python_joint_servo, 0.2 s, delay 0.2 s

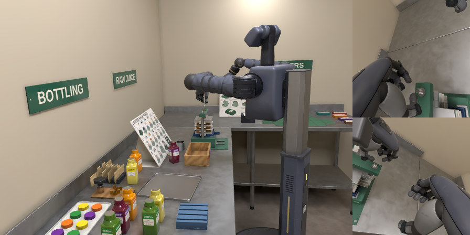R joints 124 76 -110 116 87 -65 27, 500 -320 1167, 0 0 -100, 97 26 0, 52, tips 15 13 124, 21 80 125, 4 80 125, -13 81 122, -27 83 109. L joints 93 -2 -90 74 64 -66 52, 578 -168 1089, 0 0 -100, -87 50 0, 13, tips 18 -27 107, 18 -67 109, 7 -44 74, -10 -40 66, -21 -39 59. Torso joints 764. Base. Camera -547 1422 1414, 64 -74 -21, -76 -65 -5
right.servo_j([2.158, 1.330, -1.911, 2.027, 1.514, -1.133, 0.469])
right.gripper.move(0.052)
right.move_thumb(0.015, 0.013, 0.124)
right.move_index(0.021, 0.080, 0.125)
right.move_middle(0.004, 0.080, 0.125)
right.move_ring(-0.013, 0.081, 0.122)
right.move_little(-0.027, 0.083, 0.109)
left.servo_j([1.622, -0.038, -1.578, 1.286, 1.123, -1.147, 0.911])
left.gripper.move(0.013)
left.move_thumb(0.018, -0.027, 0.107)
left.move_index(0.018, -0.067, 0.109)
left.move_middle(0.007, -0.044, 0.074)
left.move_ring(-0.010, -0.040, 0.066)
left.move_little(-0.021, -0.039, 0.059)
torso.move(0.764)
base.move(0.000, 0.000, 0.000)

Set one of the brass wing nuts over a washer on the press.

right.move_little(-0.028, 0.083, 0.109)
left.gripper.move(0.069)
left.move_thumb(0.018, 0.011, 0.123)
left.move_index(0.015, -0.105, 0.124)
